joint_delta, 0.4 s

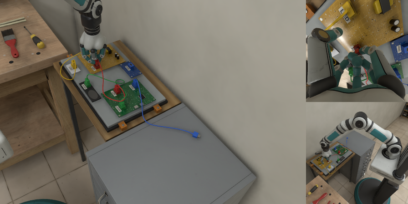R joints -21 54 83 2 42 114, 636 225 69, 0 3 -100, -10 -100 -3, 52, tips 0 -66 147, 13 5 144, -9 -12 125, 13 -17 92, -10 3 143. Torso joints 811. Base. Camera 124 -575 853, 50 44 -74, 71 -70 6

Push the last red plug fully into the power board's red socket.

R497515493504493500497i484497492m503504505r500500501l514498492 B500500500
